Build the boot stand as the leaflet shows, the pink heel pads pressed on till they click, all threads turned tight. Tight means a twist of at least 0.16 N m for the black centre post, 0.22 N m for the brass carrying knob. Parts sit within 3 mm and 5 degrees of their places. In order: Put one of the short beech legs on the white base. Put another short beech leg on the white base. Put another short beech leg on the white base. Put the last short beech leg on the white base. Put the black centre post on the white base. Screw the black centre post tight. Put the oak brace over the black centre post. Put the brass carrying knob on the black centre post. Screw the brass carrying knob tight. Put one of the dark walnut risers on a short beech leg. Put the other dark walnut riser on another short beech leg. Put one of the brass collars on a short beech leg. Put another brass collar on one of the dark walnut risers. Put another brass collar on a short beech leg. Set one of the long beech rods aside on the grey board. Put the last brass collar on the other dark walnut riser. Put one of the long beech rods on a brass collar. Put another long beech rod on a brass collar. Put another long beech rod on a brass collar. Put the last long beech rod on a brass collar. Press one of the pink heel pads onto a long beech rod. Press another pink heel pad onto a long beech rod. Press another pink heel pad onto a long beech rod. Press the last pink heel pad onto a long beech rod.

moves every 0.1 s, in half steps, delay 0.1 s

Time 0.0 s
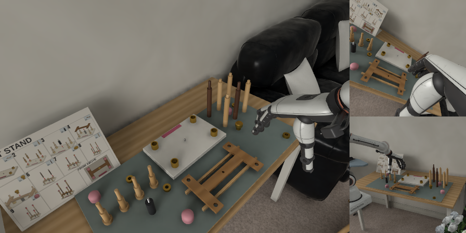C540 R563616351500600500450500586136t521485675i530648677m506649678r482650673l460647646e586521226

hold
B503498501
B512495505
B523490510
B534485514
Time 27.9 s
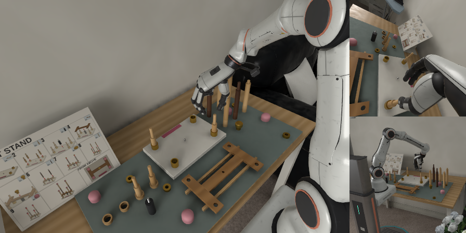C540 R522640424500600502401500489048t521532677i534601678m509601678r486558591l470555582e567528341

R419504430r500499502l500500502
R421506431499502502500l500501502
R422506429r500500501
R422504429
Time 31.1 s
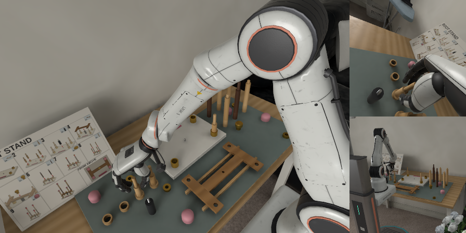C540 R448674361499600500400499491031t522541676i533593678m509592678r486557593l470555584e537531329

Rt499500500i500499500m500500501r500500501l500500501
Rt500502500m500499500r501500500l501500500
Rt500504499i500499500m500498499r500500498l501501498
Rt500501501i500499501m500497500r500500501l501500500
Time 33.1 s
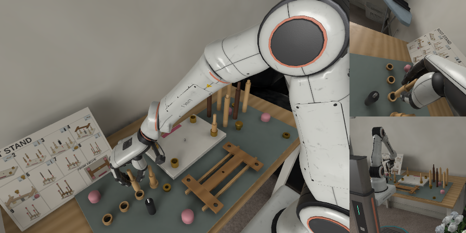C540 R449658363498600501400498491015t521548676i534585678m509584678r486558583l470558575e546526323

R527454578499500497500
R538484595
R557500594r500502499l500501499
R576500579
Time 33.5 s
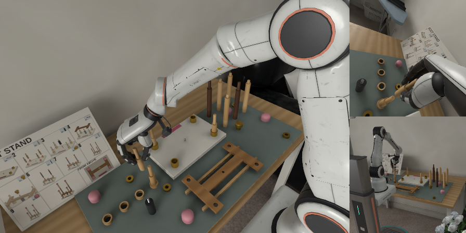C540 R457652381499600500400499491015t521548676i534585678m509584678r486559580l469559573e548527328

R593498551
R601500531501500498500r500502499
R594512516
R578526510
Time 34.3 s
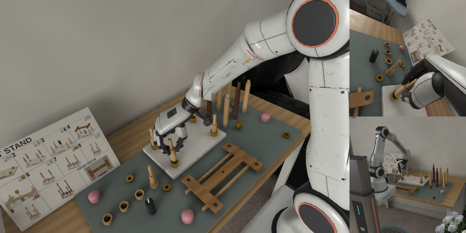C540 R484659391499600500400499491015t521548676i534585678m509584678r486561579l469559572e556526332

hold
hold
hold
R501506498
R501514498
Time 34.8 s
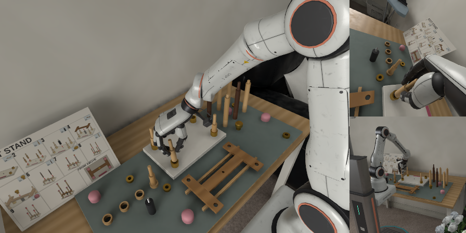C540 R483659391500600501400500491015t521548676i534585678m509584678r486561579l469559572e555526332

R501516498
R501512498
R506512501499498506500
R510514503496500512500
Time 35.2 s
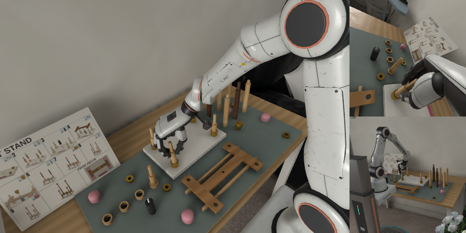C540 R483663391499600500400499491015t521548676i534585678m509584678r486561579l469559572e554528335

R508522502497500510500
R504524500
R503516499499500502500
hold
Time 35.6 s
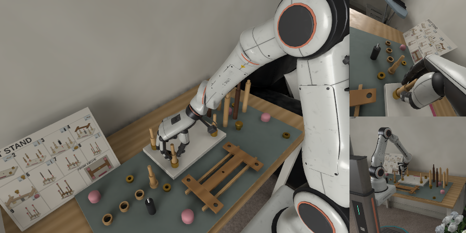C540 R484668391494600498401494490015t521548676i534585678m509584678r486561579l469559572e554529339

hold
R501500498
hold
Rt502509497
Rt501505499i499497499m500498499
R501500498500498500500t499500500i500500501m500499500
R501500498500496500500t500499500i500501500m500501500
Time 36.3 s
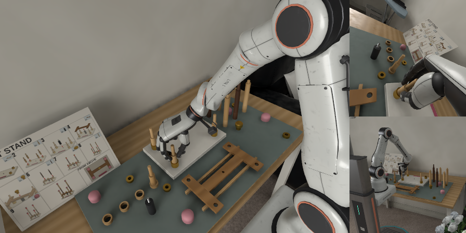C540 R484668391493600498401493490016t522548677i534585678m509584678r486561579l469559572e553529339

R501500498500496500500t500499500i500502500m500502500
R503490499500496500500t500498500i500502499m500503500
R503472499t500498500i500503500m500503500
R502450501t500492500i500508500m500508500r500497504l501498504
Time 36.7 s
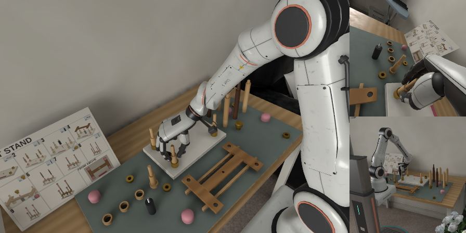C540 R484667391494600498401493487021t521545677i534587678m509587678r486561579l469559572e554529338

R501430498t500487500i500513500m500513500r500496505l500498504
R501416498m500512500r500497509l501497508
R500410500r500499507l500499505
R486424488499500497500r500499505l501500504
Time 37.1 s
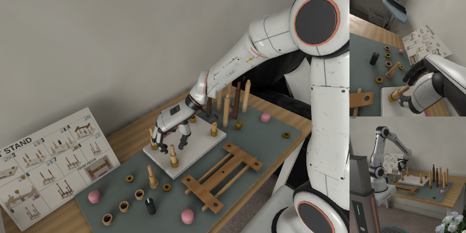C540 R484651391493600499401493487046t521533677i534600678m509600678r486557587l469556579e559524328

R461450466500500496500r500500503l501500502
R438480447501498494500r500500503l501500502
R425506437501498494500r500500503l500500502
R426522438502498496500l500500502
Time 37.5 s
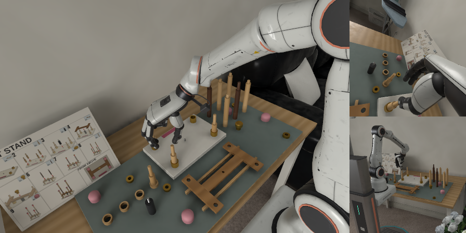C540 R474642383497600499401497487048t521532677i534601678m509601678r486557592l470556582e558523322

R435532443502498496500
R455534460l501499501
R479534480l501499501
R495526493
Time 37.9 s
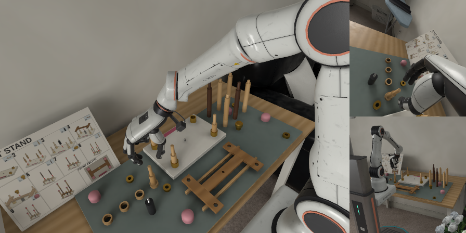C540 R462649372501600500401501486048t521532677i534601678m509601678r486557593l470556584e553524323

R501512498
hold
hold
hold
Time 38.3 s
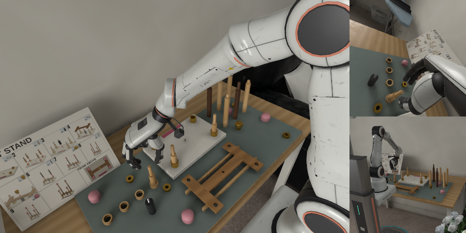C540 R462652372500600500401500486048t521532677i534601678m509601678r486557593l470555584e552525323

R504514502t500505500i500495500m500495500
R504530502
R502550501t500505500i500495500m500495500
R502560501t500504500i500495500m500495500
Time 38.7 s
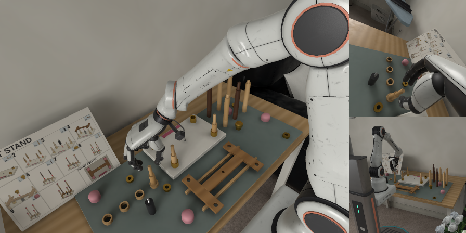C540 R462657372500600500401500486039t521536677i534596678m509597678r486557593l470555584e549526327

R502566501t500500499i500499500m500499500
R503562499t500504499i500498499m500498499r500500499l500500499
R503548499t500501500i500499500m500498500r500500501l500500501
R501532498m500499500r500501500l500501500
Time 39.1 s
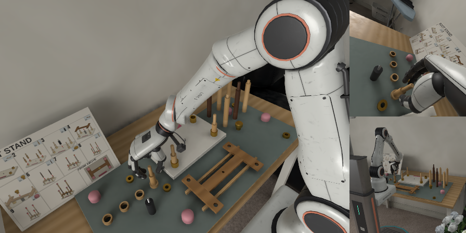C540 R462671372500600500401500486033t521540676i534593678m509594677r486557593l470555584e543531333

R501514498t500503500i499497500m499498500r500501498l500501498
R503502499t501508498i499495499m499495499r500500496l501500496
Rt500501500i500499500m500499500r500500501l500499501
Ri501502501
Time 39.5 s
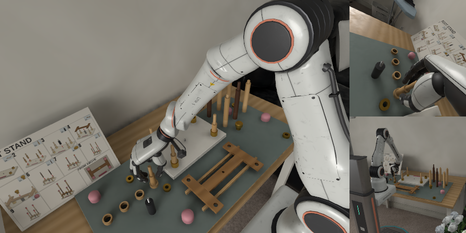C540 R462674372500600500401500486024t522545675i533589677m508590677r486557591l470556582e542531334

Ri501500501m500500501
Rt500503501i500495500m500496501
Ri500493499m500495500
Rt500505500i500494500m500494500
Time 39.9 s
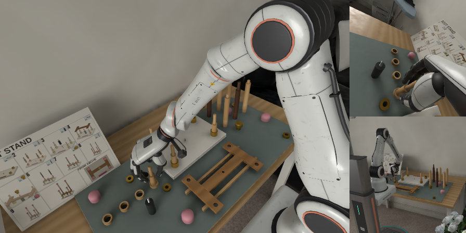C540 R462674372500600500401500486024t522543677i534587678m509588678r486557594l469555585e542531334

Rt500505500i500495500m500494500
Rt500501500i499500500m500495500
Rt500502499i499498499m500499499
Rt500507498i499497499m500498498r500500498l501501498
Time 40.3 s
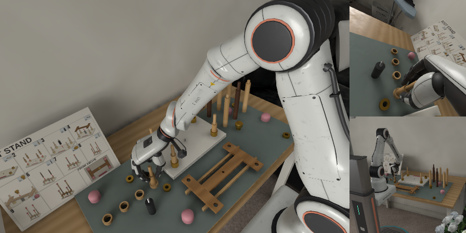C540 R462674372500600500401500486017t522545677i534584678m509583679r486557594l469555585e542531334

Rt500510497i500495499m500497498r500500496l501501496
Rr500500496
Rt501509497i499495498m500496498r500500496l501501496
R502486501t501509498m500495498r499500496l501501496
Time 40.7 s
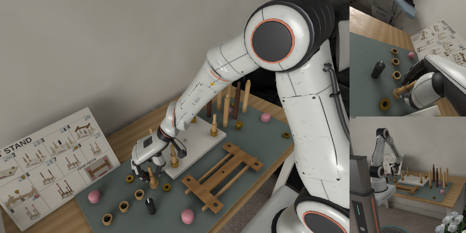C540 R462674372500600500401500486015t521547676i534583678m509584678r486557590l470556581e542531334

R503468499r499500496
R501448498t501510498i499495499r500501496l500501497
R503434499r500501496l500501497
R504418505r500501496l500501497
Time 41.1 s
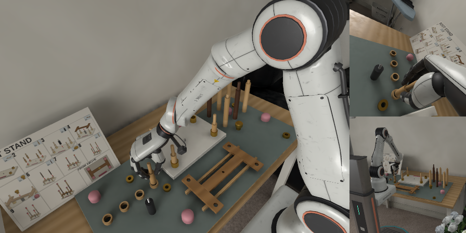C540 R462666372499600500401499486015t521547677i534583678m509584678r486558585l470558577e547528329

R509406514r500501496l500501497
R521418538500498500500
R536444564r499502498l500501498
R546474583498498499500
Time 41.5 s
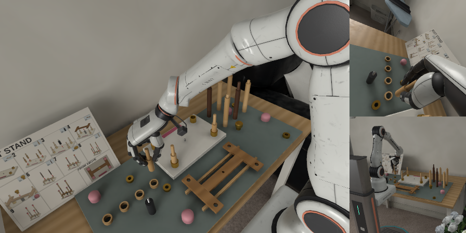C540 R465649378499600501401499485015t521547677i534583678m509584678r486559581l469559573e554524325

R549490592
R550500594499498497500r500502499
R551500595
R551500595501498498500
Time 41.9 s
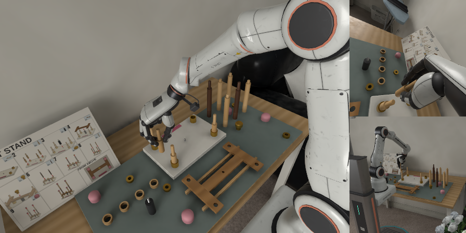C540 R475647398499600500401499484015t521547677i534583678m509584678r486561580l469560572e554528335

R551498593501496498500
R551500591
R549500592501498498500
R551498592
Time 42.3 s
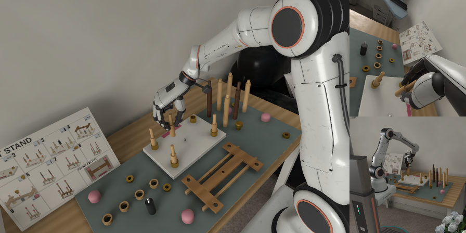C540 R486647419499600500402499481015t521547677i534583678m509584678r486561579l469560572e554534348

R549498592501498498500
R550498590
R550500590501498498500
R550504590
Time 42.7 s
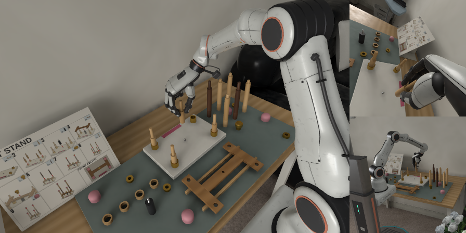C540 R496647436500600500402500480015t521547677i534583678m509584678r486561579l469560572e555540358

R546512588503498499500
R538530570
R527550548
R513552523
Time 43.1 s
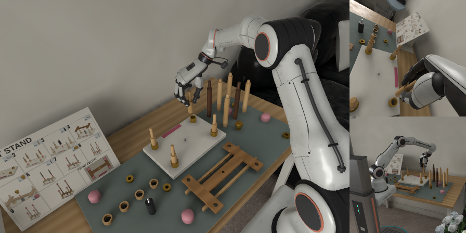C540 R507652456500600500402500478015t521547677i534583678m509584678r486561579l469560572e558556373

R503540506
R501520498
R499504497
R499498497
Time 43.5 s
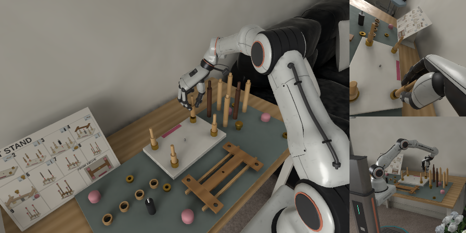C540 R508659458500600500402500478015t521547677i534583678m509584678r486561579l469560572e558558375

hold
hold
hold
hold
R498496495
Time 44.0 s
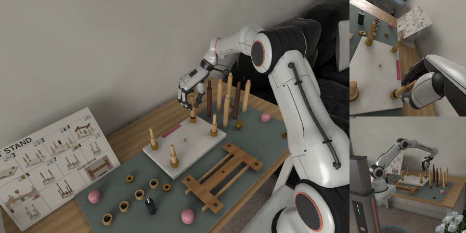C540 R508659458500600501402500479015t521547677i534583678m509584678r486561579l469560572e558558375

hold
R499498497
hold
hold
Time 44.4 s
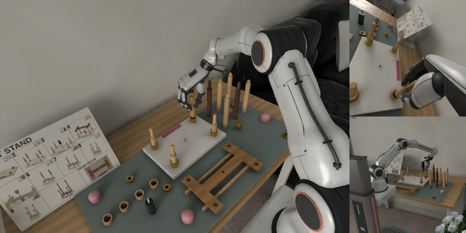C540 R507659458500600501402500479015t521547677i534583678m509584678r486561579l469560572e558558375

R499504497
R499512497
R499514497
R501512498
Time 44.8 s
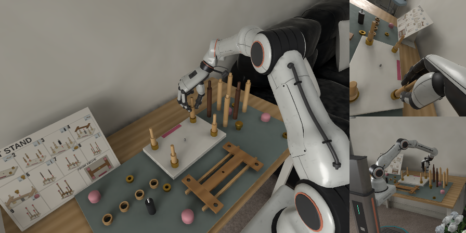C540 R507662458500600501402500479015t521547677i534583678m509584678r486561579l469560572e558559375

R502514501497500501500
R502520501495500502500
R502524501496500503500
R503524499
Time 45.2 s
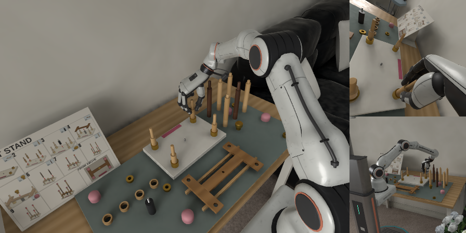C540 R507666458499600498402499478015t521547677i534583678m509584678r486561579l469560572e558563378

R501512498
R501502498
hold
hold
R501500498500498500500t502507498i499496499m499497499
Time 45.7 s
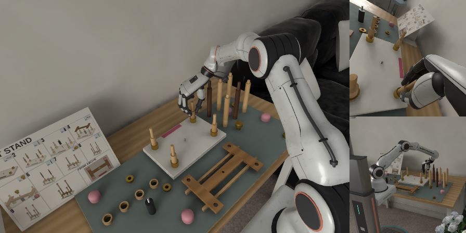C540 R508668458499600498402498479015t521547677i534583678m509584678r486561579l469560572e558563378

R501500498500496500500t501502500i500499500m500499500
R501500498500496500500t500499500i500501500m500501500
R499498497500496500500t499499500i500501500
R499482497t499498500i500502500m500502500
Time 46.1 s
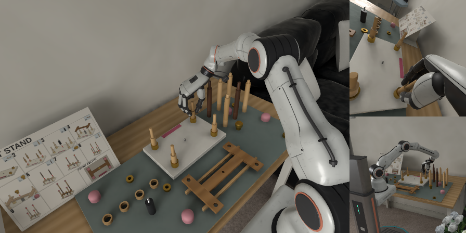C540 R508668458499600498403498476018t522546677i534585679m509585678r486561579l469560572e557564379

R501460498t500498500i500502500m500503500
R501434498t500495500i500507500m500506500r500499502l500499502
R501420498t500490500i500511500m500511500r500500505
R499410497t500487500i500514500m500514500r500497508l501497507
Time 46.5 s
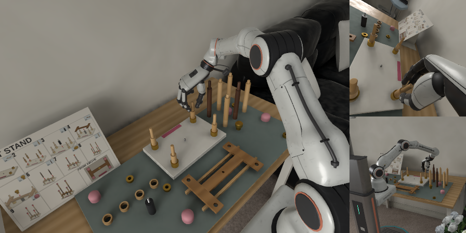C540 R507656458499600498403498475031t521540677i534592679m509592678r486561582l469559574e558560376

R498410492t500491500m500510500r500499504l501498504
R487430466498498499500r500496506l501498507
R474454434r500498507l501499506
R465480409
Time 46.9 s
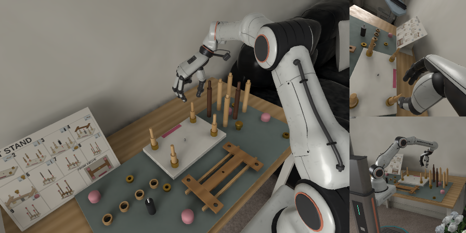C540 R505641451499600498403498475049t521531677i534601679m509602678r486557590l470556582e558550368

R461496398500498500500
R462504396500496500500l500500501
R462504396
R461504395500498500500
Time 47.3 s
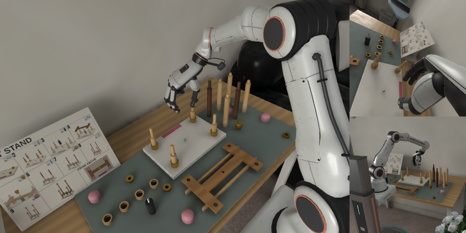C540 R496641429499600499404499473050t521531677i534601679m509602678r486557593l469556584e556537353

R460504397500496500500
R461504395
R461504398
R461504395499496502500
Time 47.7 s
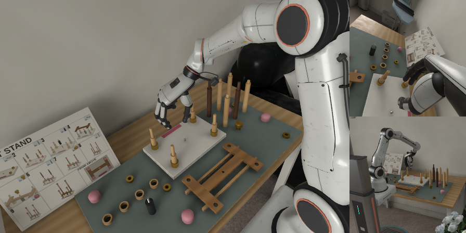C540 R488642409500600500404500472050t521531677i534601679m509602678r486557593l469556584e556530342

R461504395
R462504396
R461504398499498502500
R461504398499496502500
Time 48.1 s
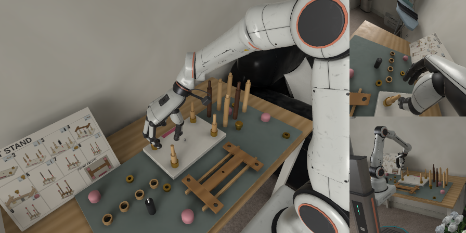C540 R478644384500600500405500470050t521531677i534601679m509602678r486557593l469556584e557524326

R461506398
R461504398499498502500
R461504398
R463508399499496502500
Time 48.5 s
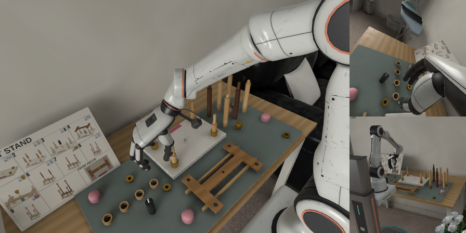C540 R469645361500600500405500468050t521531677i534601679m509602678r486557593l469556584e559522316

R464518406
R472540429499498502500
R483558455
R492554480
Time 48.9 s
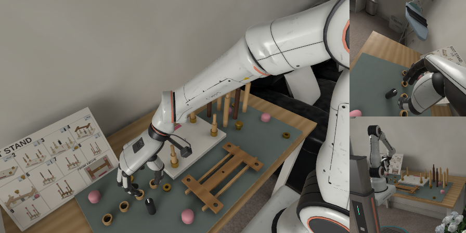C540 R462654345501600501406501467050t521531677i534602679m509602678r486557593l469556584e556522315

R497540496
R502520501
hold
R502498501
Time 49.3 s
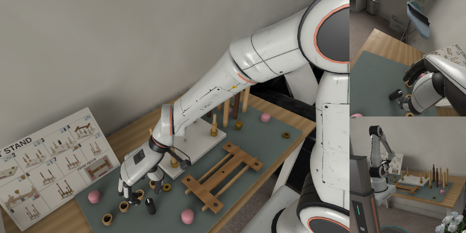C540 R462660344500600500406500467050t521531677i534602679m509602678r486557593l469556584e552523317

hold
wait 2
R502498501
R503498504
hold
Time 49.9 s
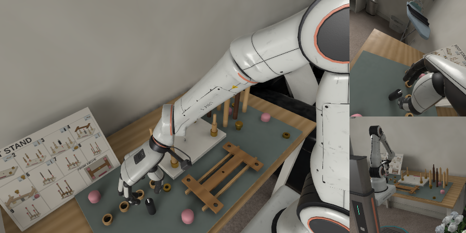C540 R462660345500600500406500467050t521531677i534602679m509602678r486557593l469556584e552523317

hold
R503500499
hold
R503508499t500506500i500493500m500495500
R502522501
R502542501t500506500i500492500m500495500
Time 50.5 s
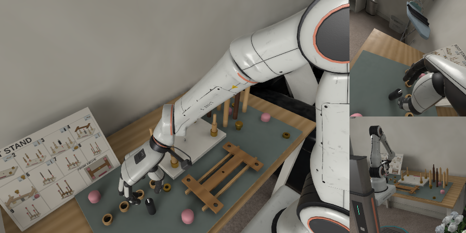C540 R462661345500600500406500467043t521534677i534598679m509599678r486557593l469556584e551524319

R502556501502500501500t500505500i500492500m500495500
R503556499t500505500i500493500m500495500
R501544498t500505500i499492500m500495500
R502526501t500505500i499492500m500495500
